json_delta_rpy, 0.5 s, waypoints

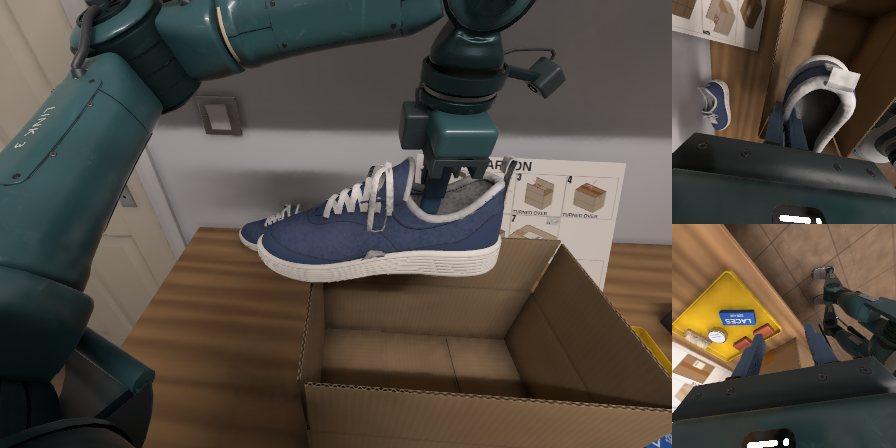R 357 -358 182, 1 20 -98, -100 1 0, 55. L 428 80 351, 13 5 -99, -90 -42 -14, 5. Base. Head 27 38. Camera 107 39 553, 70 36 -62, 45 -89 0

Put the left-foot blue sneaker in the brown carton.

{"right": {"position": {"x": 0.1, "y": 0.2, "z": 0.3}, "rotation": {"roll": 0.1, "pitch": 0.0, "yaw": 0.0}}, "left": {"position": {"x": -14.3, "y": -123.5, "z": -30.1}, "rotation": {"roll": -0.1, "pitch": 0.2, "yaw": -2.9}, "grip": 0.00}, "base": {"forward": -0.1, "left": -0.2, "turn_left": 0.0}}
